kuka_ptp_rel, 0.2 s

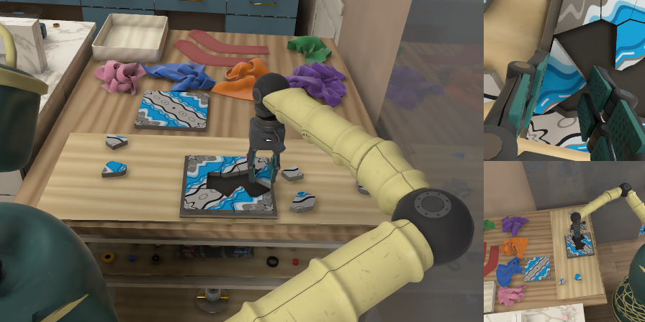R joints 111 27 80 100 108 86 29, 717 19 883, 1 1 -100, -67 75 0, 40. Torso joints 421. Base. Camera -63 -492 1615, 64 47 -60, 63 -77 6

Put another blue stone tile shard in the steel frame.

PTP_REL {A1 -0.24, A2 0.03, A3 -0.22, A4 0.23, A5 -0.27, A6 -0.35, A7 0.14}
GRIP(31.6)
